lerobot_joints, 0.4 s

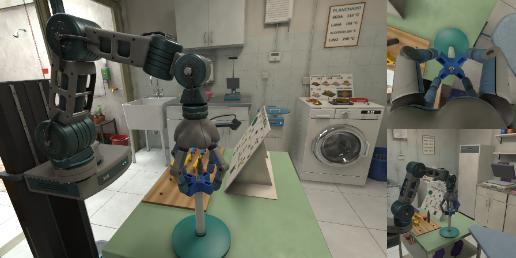R joints 46 -49 15 99 1 66 116, 555 -103 203, 0 0 -100, -41 -91 1, 87, tips 0 -53 157, 53 0 157, 0 53 157, -52 0 157. Torso joints 593. Base. Camera 676 -520 471, -28 91 -30, 96 28 -5
{"j1.pos": 45.9, "j2.pos": -48.6, "j3.pos": 15.2, "j4.pos": 98.8, "j5.pos": 0.7, "j6.pos": 66.1, "j7.pos": 116.1, "grip.pos": 54, "thumb_x.pos": 0.0, "thumb_y.pos": -52.6, "thumb_z.pos": 157.1, "index_x.pos": 52.8, "index_y.pos": 0.0, "index_z.pos": 157.4, "middle_x.pos": 0.0, "middle_y.pos": 52.9, "middle_z.pos": 157.3, "ring_x.pos": -52.4, "ring_y.pos": 0.0, "ring_z.pos": 157.2, "t1.pos": 593.2, "forward.pos": 0.0, "left.pos": 0.0, "turn_left.pos": 0.0}

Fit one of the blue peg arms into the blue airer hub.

{"j1.pos": 42.5, "j2.pos": -50.7, "j3.pos": 9.2, "j4.pos": 98.8, "j5.pos": 0.9, "j6.pos": 72.0, "j7.pos": 117.2, "grip.pos": 58, "thumb_x.pos": 0.0, "thumb_y.pos": -55.4, "thumb_z.pos": 157.1, "index_x.pos": 56.0, "index_y.pos": 0.0, "index_z.pos": 157.4, "middle_x.pos": 0.0, "middle_y.pos": 56.1, "middle_z.pos": 157.3, "ring_x.pos": -55.9, "ring_y.pos": 0.0, "ring_z.pos": 157.2, "t1.pos": 593.3, "forward.pos": 0.0, "left.pos": 0.0, "turn_left.pos": 0.0}
